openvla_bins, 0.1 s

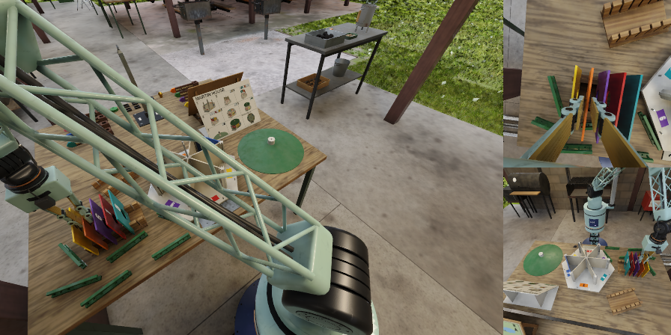R -656 201 753, 0 67 74, 80 -45 40, 18. Base. Camera 848, 0 -67 -74

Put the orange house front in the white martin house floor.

128 128 128 128 128 128 0 128 128 128
